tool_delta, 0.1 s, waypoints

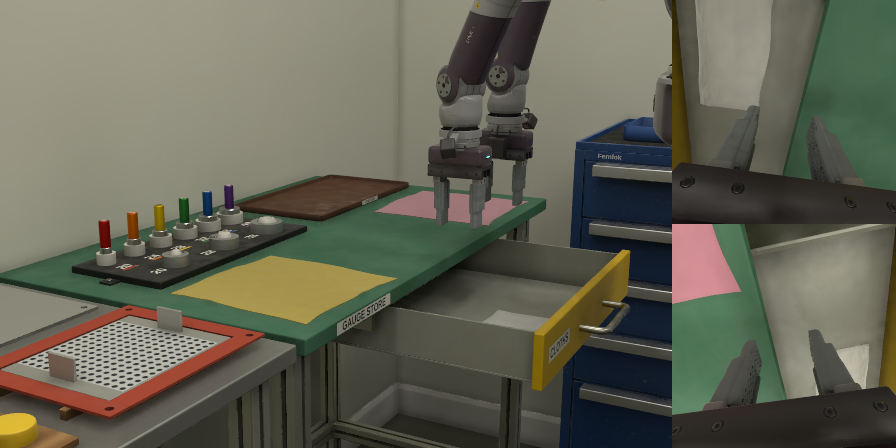R 304 348 1652, -1 100 1, 86 1 -51, 50. L 202 349 1479, 1 100 -1, -86 1 51, 50. Base. Camera 1262, 0 23 97, 100 1 0

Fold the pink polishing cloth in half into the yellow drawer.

R497500499500499501500 L503500500499500500500 B514479500
